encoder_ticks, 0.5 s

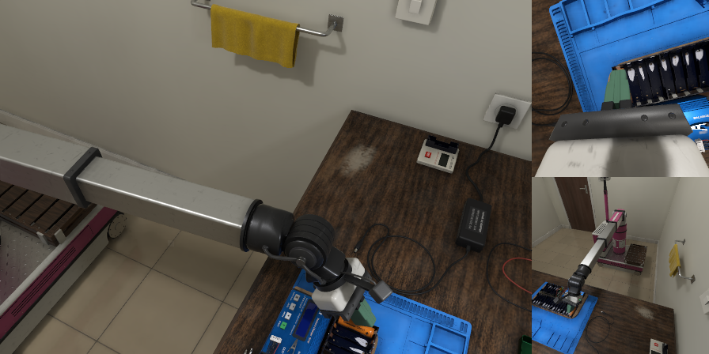R joints 85 93 343 312 -10 -53 -166, 22 -1310 830, -8 -64 -76, -99 12 1, 0. Camera -360 -1309 1568, 61 30 -73, 44 -90 0
3019,3101,343,312,1940,1445,162,0

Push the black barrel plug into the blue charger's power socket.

2976,3106,346,315,1736,1381,452,15
